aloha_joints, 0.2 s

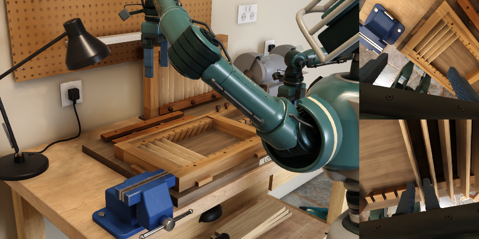R joints 126 63 -123 125 -77 82 -124, 361 -260 84, 0 0 -100, 0 -100 0, 17. L joints 152 46 -125 81 127 -109 59, 420 317 347, 0 0 -100, 50 -87 0, 110. Torso joints 353. Base. Camera -411 1038 621, 67 -65 -36, -69 -72 2
[2.647, 0.797, -2.180, 1.422, 2.218, -1.909, 1.030, 1.00, 2.206, 1.099, -2.143, 2.185, -1.338, 1.424, -2.156, 0.15, 0.353, 0.000, 0.000, 0.000]

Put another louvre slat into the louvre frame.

[2.647, 0.797, -2.180, 1.422, 2.218, -1.909, 1.030, 1.00, 2.188, 1.098, -2.143, 2.190, -1.359, 1.416, -2.148, 0.15, 0.353, 0.000, 0.000, 0.000]
